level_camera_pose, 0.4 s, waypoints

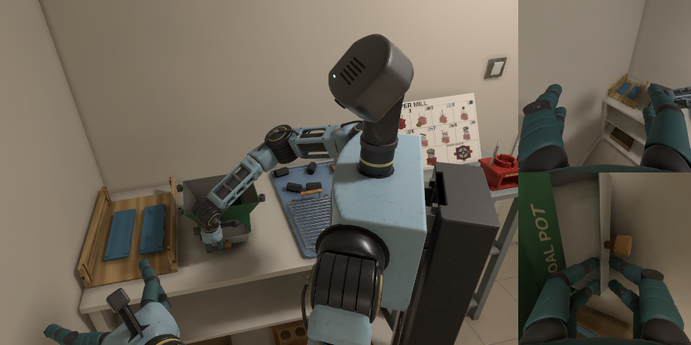R -203 859 912, -5 91 40, 18 41 -90, 11, tips 19 -14 131, 19 14 131, -19 13 131, -19 -14 131. L -227 407 316, -69 21 69, 69 -7 72, 112, tips 19 66 131, 19 -66 131, -19 -66 131, -19 66 131. Base. Camera 897, -3 54 84, 100 6 0
R449715478495591540518541410011t500500500i500500500m500500500r500500500 L443602329431521569569493572112t500500500i500500500m500500500r500500500 B500500500

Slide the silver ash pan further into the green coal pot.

R449713478495591540518541410015t500498500i500503500m500503500r500498500 L443602329431521569569494572112
